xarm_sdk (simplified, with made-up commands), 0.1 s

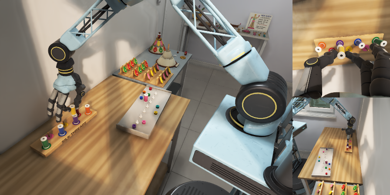R 766 240 132, -1 3 -100, 0 100 3, 19, tips 0 -22 175, 30 94 176, 0 20 177, -30 95 176. Camera 94 637 713, 44 -69 -58, -81 -58 6
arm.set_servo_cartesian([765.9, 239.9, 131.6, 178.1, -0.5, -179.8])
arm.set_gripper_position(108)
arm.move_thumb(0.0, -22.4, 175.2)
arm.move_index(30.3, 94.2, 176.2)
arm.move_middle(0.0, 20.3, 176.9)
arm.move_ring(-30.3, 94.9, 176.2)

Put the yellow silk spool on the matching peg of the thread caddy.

arm.set_servo_cartesian([787.5, 273.7, 123.7, 177.9, -0.1, -179.8])
arm.set_gripper_position(25)
arm.move_thumb(0.0, -12.9, 172.4)
arm.move_index(30.3, 94.0, 176.3)
arm.move_middle(0.0, 6.5, 171.9)
arm.move_ring(-30.3, 94.6, 176.3)
